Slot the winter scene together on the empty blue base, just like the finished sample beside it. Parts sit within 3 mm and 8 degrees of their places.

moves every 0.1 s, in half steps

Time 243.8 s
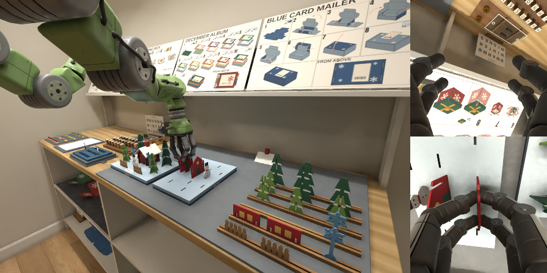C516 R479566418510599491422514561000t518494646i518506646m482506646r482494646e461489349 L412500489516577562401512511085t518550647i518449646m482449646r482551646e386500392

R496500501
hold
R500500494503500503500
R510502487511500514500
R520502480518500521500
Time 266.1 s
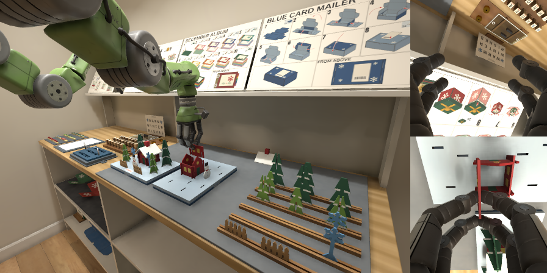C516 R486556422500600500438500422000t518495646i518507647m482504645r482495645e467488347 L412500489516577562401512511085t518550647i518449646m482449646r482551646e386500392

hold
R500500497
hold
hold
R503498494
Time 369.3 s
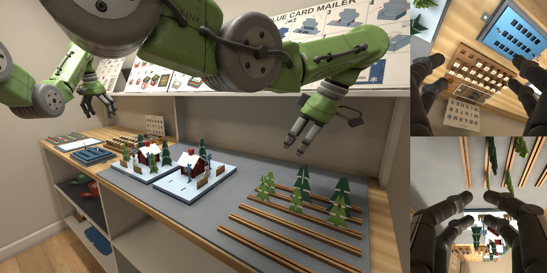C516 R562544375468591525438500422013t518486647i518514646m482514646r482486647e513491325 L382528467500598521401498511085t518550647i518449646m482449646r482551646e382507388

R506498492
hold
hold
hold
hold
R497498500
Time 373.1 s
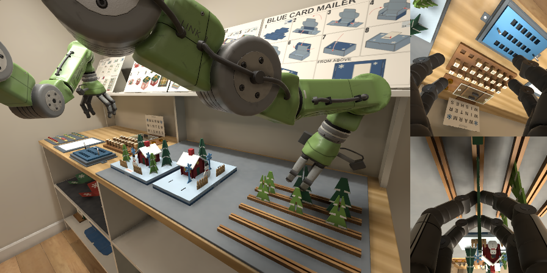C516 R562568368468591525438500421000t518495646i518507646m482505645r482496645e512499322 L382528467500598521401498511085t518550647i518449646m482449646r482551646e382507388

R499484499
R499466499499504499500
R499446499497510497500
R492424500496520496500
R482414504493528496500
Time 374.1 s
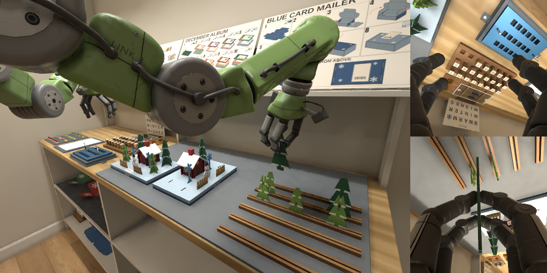C516 R545542374487596526412501452000t518495646i518507646m482505645r482496645e491505318 L381528467500598521401498511085t518550647i518449646m482449646r482551646e382507388

R405500536496536496500
R404502534499536496500
R402500533499536496500
R404500534499536496500
R405500533500536494500
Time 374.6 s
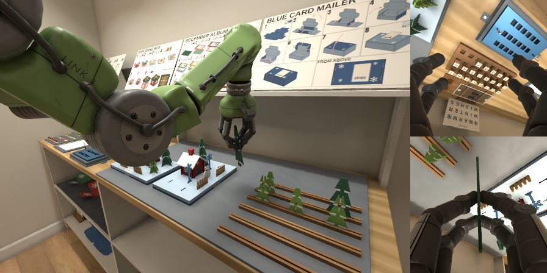C516 R522542383500597526402505480000t518495646i518507646m482505645r482496645e473513314 L382528467500598521401498511085t518550647i518449646m482449646r482551646e382507388

R405500533501536496500
R405500533504536496500
R405500533504536496500
R407498534504536496500
R405500533506536494500
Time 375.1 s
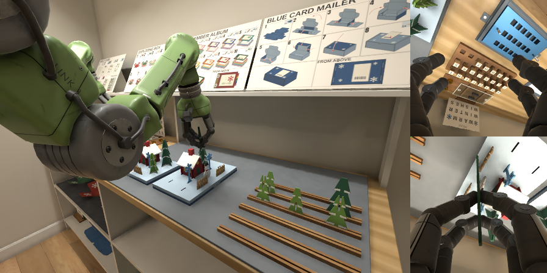C516 R495543393515596525402511518000t518495646i518507646m482505645r482496645e464516311 L381528467500598521401498511085t518550647i518449646m482449646r482551646e382507388

R405502533506536494500
R408510533507534496500
R414526530510534496500
R432552523510534496500
R453570516510534496500
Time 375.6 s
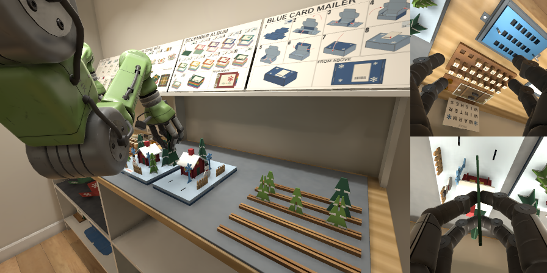C516 R472549402530592524414515549000t518495646i518507646m482505645r482496645e459518315 L381528467500598521401498511085t518550647i518449646m482449646r482551646e382507388

R475572506510528496500
R492558500508518497500
R501534496504508499500
R501516496
hold
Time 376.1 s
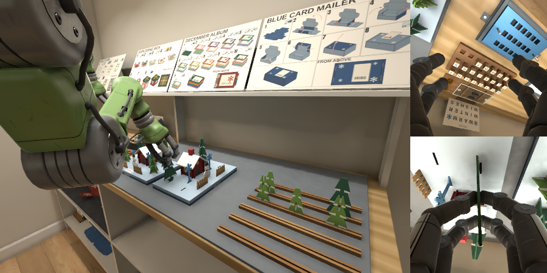C516 R469561403536590523423515562000t518495646i518507646m482505645r482496645e458521313 L381528467500598521401498511085t518550647i518449646m482449646r482551646e382507388

hold
hold
hold
hold
R503498497
hold
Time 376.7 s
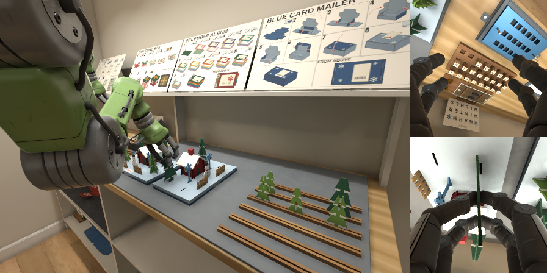C516 R469561403536590524423515562000t518495646i518507646m482505645r482496645e458521313 L381528467500598521401498511085t518550647i518449646m482449646r482551646e382507388

hold
hold
R499498499503500503500
R497498500
R497500497503500503500
hold
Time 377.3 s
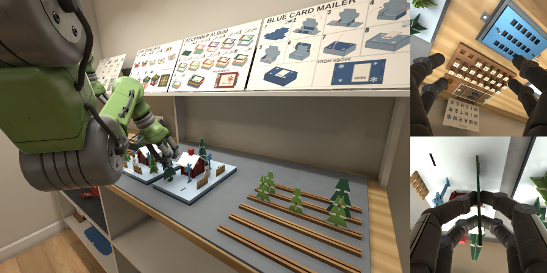C516 R469561403534591525422512562000t518495646i518507646m482505645r482496645e458521313 L381528467500598521401498511085t518550647i518449646m482449646r482551646e382507388

R500502497
R501504499
R497504500
R496500501
R493502501
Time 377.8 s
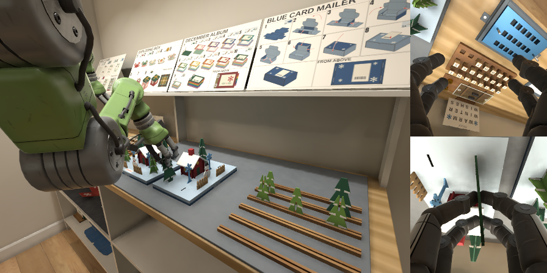C516 R468562404534591525422512562000t518495646i518507646m482505645r482496645e458521313 L381528467500598521401498511085t518550647i518449646m482449646r482551646e382507388

R492502503
R492502506
R492502506
R496502501
R500500497
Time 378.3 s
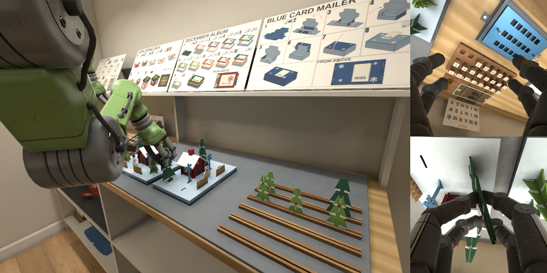C516 R466563405534591525422512562000t518496645i518508646m482505645r482496645e457521315 L381528467500598521401498511085t518550647i518449646m482449646r482551646e382507388

R507500493t501529480i499456465
R511500489503500503500
R518498484509500511500
R523498480514500520500
R517498483511500514500
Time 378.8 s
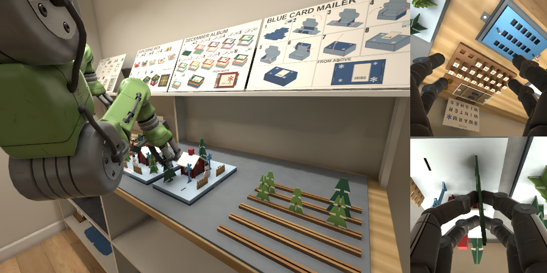C516 R470563402526592531422501562000t519495645i518507646m482505645r482496645e459522308 L381528467500598521401498511085t518550647i518449646m482449646r482551646e382507388

hold
hold
hold
hold
hold
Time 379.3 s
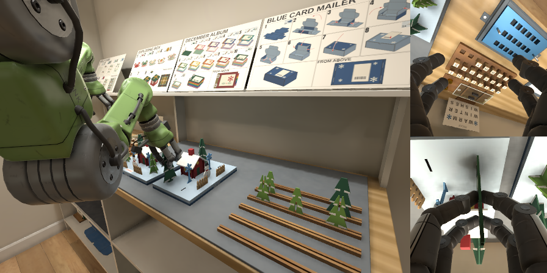C516 R470563402525591532422500562000t519495645i518507646m482505645r482496645e459522307 L381528467500598521401498511085t518550647i518449646m482449646r482551646e382507388

R503502497503498503500
R506504494503496506500
R503506494
R501508496500498503500t500523486i500464476m500468478r500533477
R500506497t500508496i500486494m500488494r500512494
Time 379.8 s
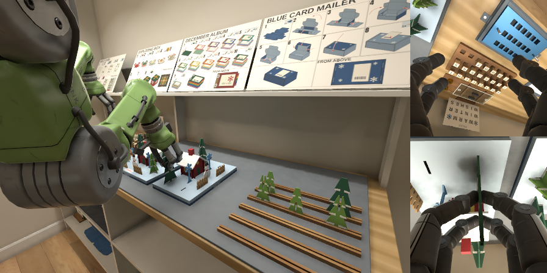C516 R471564402521592533420497560000t519495645i518507646m482505645r482496645e460522305 L381528467500598521401498511085t518550647i518449646m482449646r482551646e382507388

Rt500499500i500500501m500501500r500499500
Rt500499500i500501500
Rt500499500i500502500m500501500r500499500
Rt500499499i500502499m500501499r500499499
Rt500495500i500504500m500504500r500495500
Rt500494500i500505499m500505500r500494500
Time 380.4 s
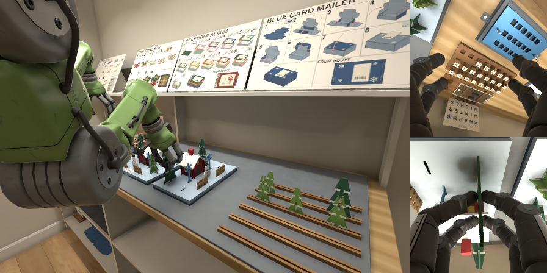C516 R471565402521592533420497560003t519492645i518511647m482508645r482493645e460522305 L381528467500598521401498511085t518550647i518449646m482449646r482551646e382507388

Rt500495501i500503500m500505501r500494501
hold
R500494497m500502501
R500476497
R500456497
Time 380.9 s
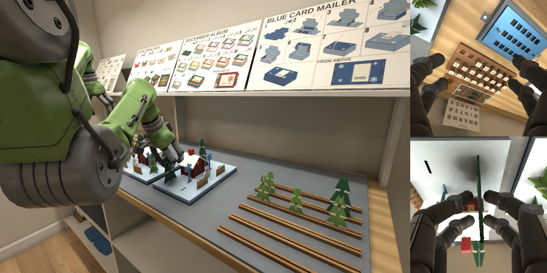C516 R471563401521592533420497560012t519486646i518514647m482514647r482486646e460522305 L381528467500598521401498511085t518550647i518449646m482449646r482551646e382507388

R500446497
R501442499
R501444499
R503446497
R520456489497492497500
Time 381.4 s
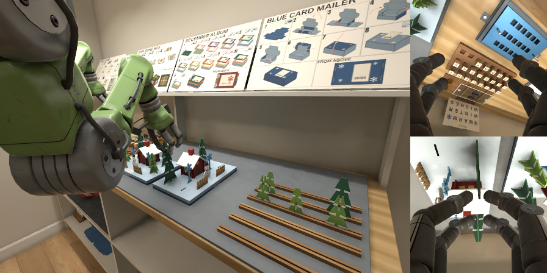C516 R471550401521592533420497560012t519486646i518514647m482514647r482486646e460520309 L381528467500598521401498511085t518550647i518449646m482449646r482551646e382507388

R541468479493484496500
R565482466487476496500
R581494459486468494500
R586500456484466493500
R586502456484466493500
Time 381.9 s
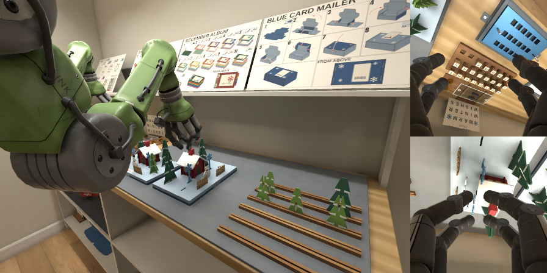C516 R485544394518594529410504542012t519486646i518514647m482514647r482486646e462518307 L381528467500598521401498511085t518550647i518449646m482449646r482551646e382507388

R585502455484464496500
R585502455484464496500
R586502456486464494500
R588502455486464494500
R588502455486464494500
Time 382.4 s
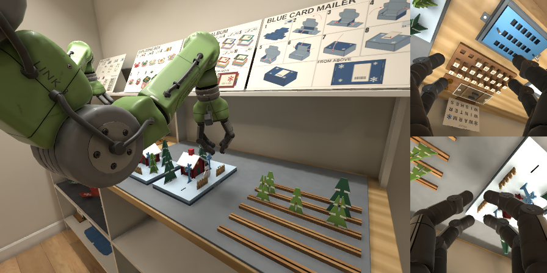C516 R511545382513597521401512506012t519486646i518514647m482514647r482486646e466516308 L381528467500598521401498511085t518550647i518449646m482449646r482551646e382507388

R588502455486464497500
R585502455487464499500
R586500456489464497500
R586500456489464497500
R586500456487464499500
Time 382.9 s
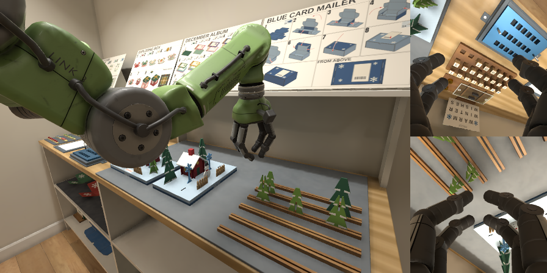C516 R532545371508599515404512475012t519486646i518514647m482514647r482486646e476511313 L382528467500598521401498511085t518550647i518449646m482449646r482551646e382507388

R585502455487464499500
R585502455489464500500
R585502457490462499500
R585502457492462500500
R585506455490464501500
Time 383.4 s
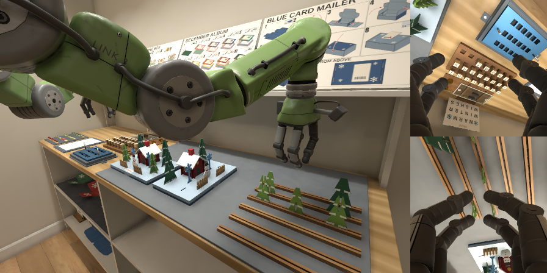C516 R557546359503600506420506440012t519486646i518514647m482514647r482486646e491504317 L382528467500598521401498511085t518550647i518449646m482449646r482551646e382507388

R583508456490464501500
R571508463493468501500
R554506472494476500500
R530504484497486500500
R508500494
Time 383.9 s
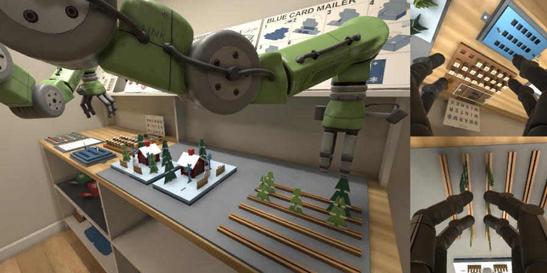C516 R574549350499600500437500422012t519486646i518514647m482514647r482486646e504497319 L382528467500598521401498511085t518550647i518449646m482449646r482551646e382507388

hold
hold
hold
hold
R497498500
R497498500
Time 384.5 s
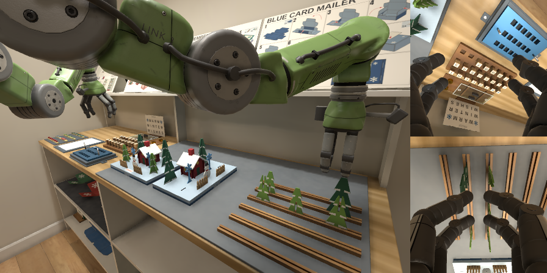C516 R574549350499600500437500422012t519486646i518514647m482514647r482486646e504497319 L382528467500598521401498511085t518550647i518449646m482449646r482551646e382507388

hold
hold
R517504508
R533514515499500499500
R531528517
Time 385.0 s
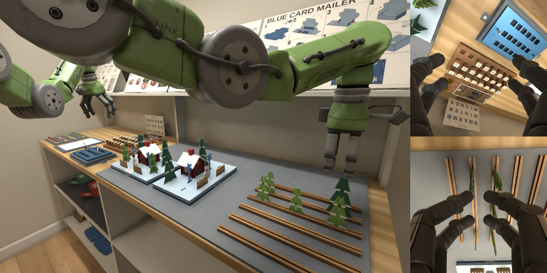C516 R577550352500600500437500422012t519486646i518514647m482514647r482486646e507496320 L381528467500598521401498511085t518550647i518449646m482449646r482551646e382507388

R521542510
R510550504
R500552500
R496542499
R499526499
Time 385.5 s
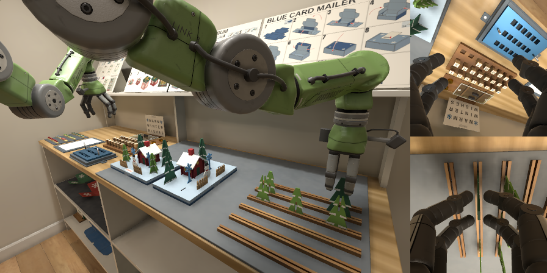C516 R580563354500600499437499422012t519486646i518514647m482514647r482486646e510498322 L382528467500598521401498511085t518550647i518449646m482449646r482551646e382507388

R499512499
hold
hold
Rt500502500i500497500m500497500r500502500
Rt500504500i500495500m500495500r500504500
Rt500504500i500495500m500495500r500504500
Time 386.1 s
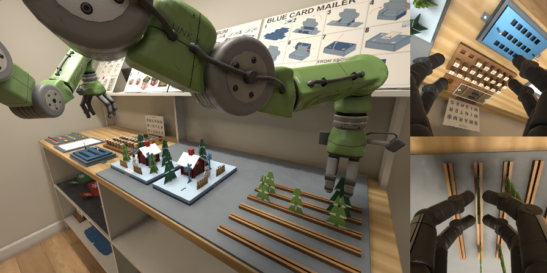C516 R580564354500600500437500422008t519488646i518512647m482512647r482488646e510498322 L382528467500598521401498511085t518550647i518449646m482449646r482551646e382507388

Rt500504500i500495500m500495500r500504500
Rt500504500i500495500m500495500r500504500
Rt500504500i500495500m500495500r500504500
Rt500499500i500500499r500505500
Rt500512494i500482491m500483491r500516492
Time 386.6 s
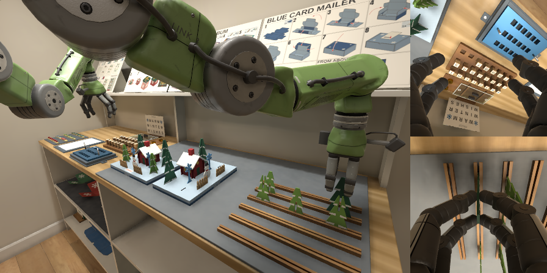C516 R580564354500600500437500422001t519491647i518508647m482506647r482492647e510498322 L382528467500598521401498511085t518550647i518449646m482449646r482551646e382507388

Rt500524485i500466477m500467477r500532478
Rt500532478i500457465m500457463r500541465
Ri500458466m500459465r500540467
hold
R499496499m500459466
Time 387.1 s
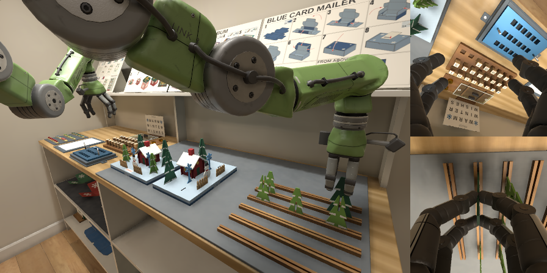C516 R580564354500600500437500422000t519494645i518506646m482504646r482495645e510498322 L382528467500598521401498511085t518550647i518449646m482449646r482551646e382507388

R499492499t500530480
R499484499
R499466499
R497448500
R483428506
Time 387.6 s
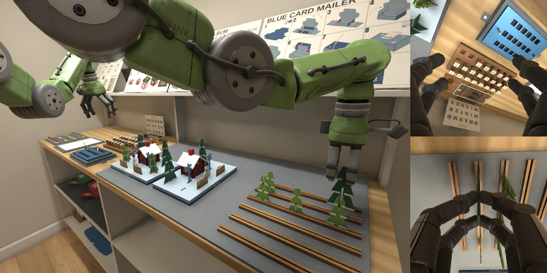C516 R580556354500600500437500422000t519494645i518506646m482504646r482495645e509497321 L382528467500598521401498511085t518550647i518449646m482449646r482551646e382507388

R465420513
R436436524
R412460534
R401476540
R400482541
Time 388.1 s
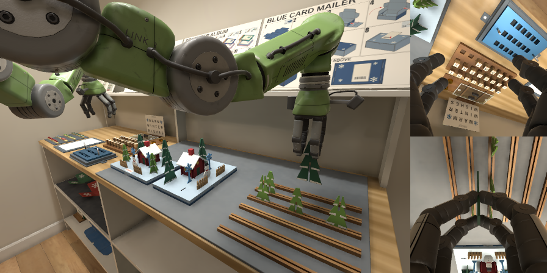C516 R560543362501600500437501422000t519494645i518506646m482504646r482495645e498498322 L381528467500598521401498511085t518550647i518449646m482449646r482551646e382507388

R398484540
R400482538
R401482540
R401484540
R398484540
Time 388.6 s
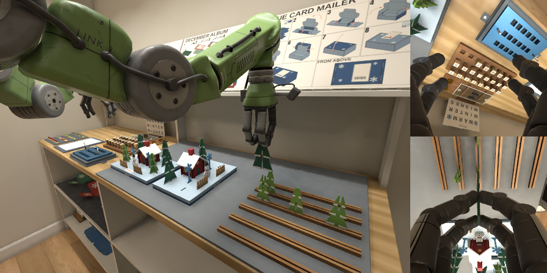C516 R534538373501600500437501422000t519494645i518506646m482504646r482495645e483500321 L382528467500598521401498511085t518550647i518449646m482449646r482551646e382507388

R398484540
R400482541
R401482540
R400484538
R400484538
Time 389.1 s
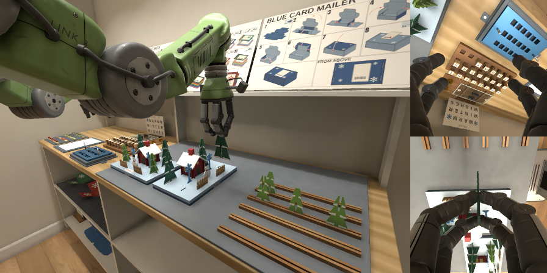C516 R507533384501600500437500422000t519494645i518506646m482504646r482495645e473498320 L381528467500598521401498511085t518550647i518449646m482449646r482551646e382507388

R401482540
R401482540
R400482538
R400482538
R402482538
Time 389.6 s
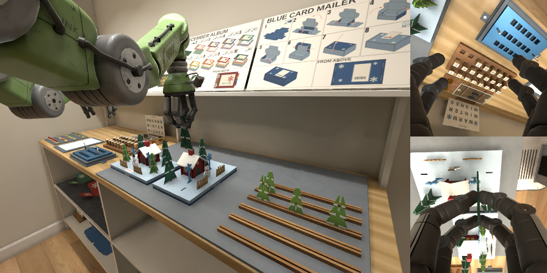C516 R480529395501600499437500422000t519494645i518506646m482504646r482495645e466494324 L381528467500598521401498511085t518550647i518449646m482449646r482551646e382507388

R407486537
R428502527
R453518516
R480518506
R494508500
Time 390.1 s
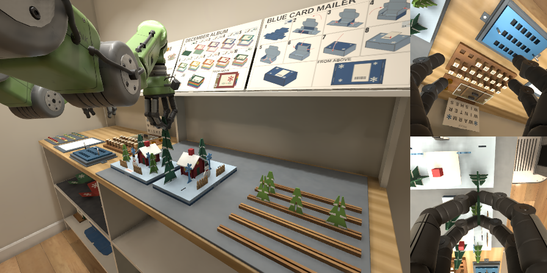C516 R466531401501600499437500422000t519494645i518506646m482504646r482495645e462495329 L381528467500598521401498511085t518550647i518449646m482449646r482551646e382507388

R501502496
hold
hold
hold
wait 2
R501500496
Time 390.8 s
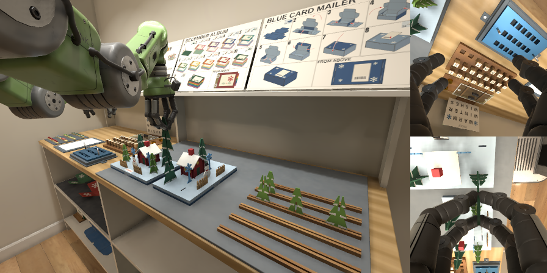C516 R467531400500600500437500422000t519494645i518506646m482504646r482495645e462496329 L381528467500598521401498511085t518550647i518449646m482449646r482551646e382507388

R503498494
hold
hold
hold
R500506497500498503500
R500512497499494504500
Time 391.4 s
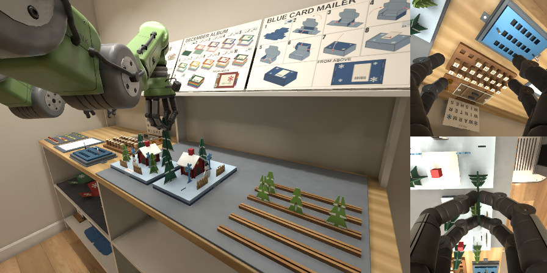C516 R467532400499600499438499421000t519494645i518506646m482504646r482495645e462496328 L381528467500598521401498511085t518550647i518449646m482449646r482551646e382507388

R500512497
R500510497501498501500e500504497
R500508497e500502494
R499508496e500502497
R499506496
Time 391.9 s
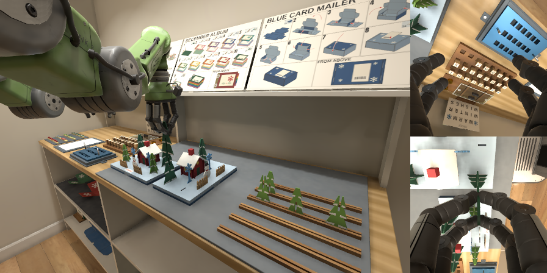C516 R467535400498600499440498420000t519494645i518506646m482504646r482495645e462497328 L381528467500598521401498511085t518550647i518449646m482449646r482551646e382506388

hold
hold
hold
R500516497
R500536497e500514494
R500544497500500500500e500516494
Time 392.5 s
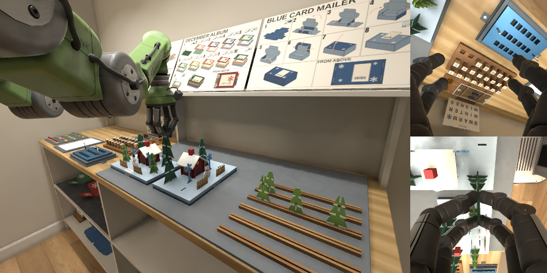C516 R466539400498600499440498420000t519494645i518506646m482504646r482495645e462499327 L381528467500598521401498511085t518550647i518449646m482449646r482551646e382506388

R501544496
R500536497
R500526497
R500524497
R501528499
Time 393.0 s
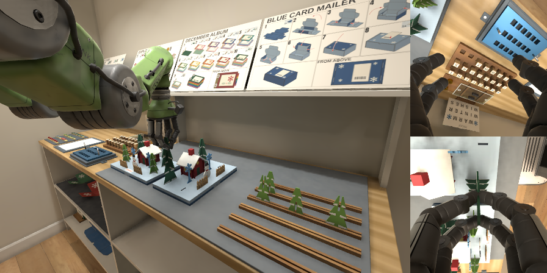C516 R466548400498600499440498420000t519494645i518506646m482504646r482495645e462504326 L381528467500598521401498511085t518550647i518449646m482449646r482551646e382507388

R501536499
R500540497
R500540497
R500534497
R501524496
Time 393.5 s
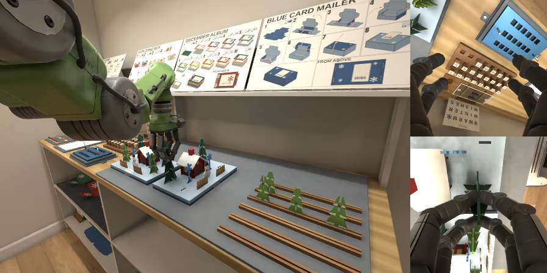C516 R467558400498600499440498420000t519494645i518506646m482504646r482495645e462508325 L381528467500598521401498511085t518550647i518449646m482449646r482551646e382507388

R500516494t499523486i501466477m500467476r500532478
Rt500508496i500487494m500487494r500512494
R500502497t500499500i500500501m500500501r500500501
Rt500499500i500501500m500501500r500499500
Rt500499499i500502499m500501499r500499499
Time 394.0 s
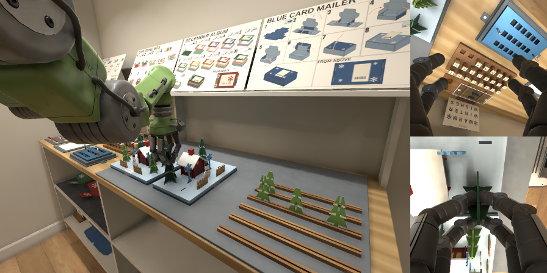C516 R467560400498600499440498420000t519492646i518508647m482506647r482493646e462509324 L381528467500598521401498511085t518550647i518449646m482449646r482551646e382507388

Rt500498500i500502499m500501499r500499499
Rt500495500i500505500m500506500r500496500
Rt500494501i500505501m500507500r500495501
Rt500496501r500495501
hold
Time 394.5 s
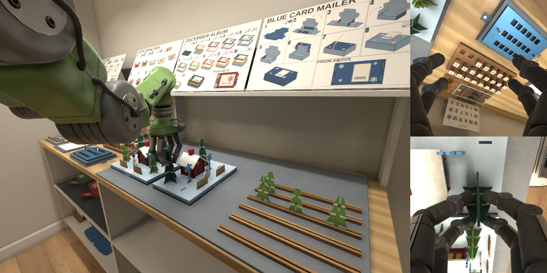C516 R467561400498600499440498420011t519486646i518513646m482512646r482489646e462509324 L381528467500598521401498511085t518550647i518449646m482449646r482551646e382507388

R500494497r500498500
R500476497
R500456497r500499500
R500446497
R506446494
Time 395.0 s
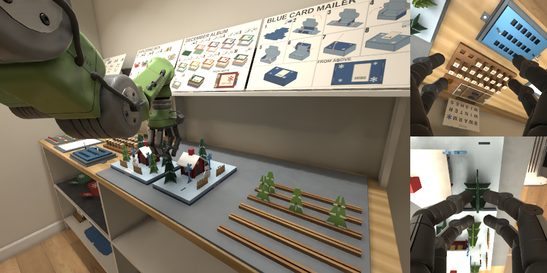C516 R467554400498600500440499420012t519485646i518514647m482514646r482486646e462506325 L381528467500598521401498511085t518550647i518449646m482449646r482551646e382507388

R532462479
R564480459
R585494446
R595498439
R597502439499502499500
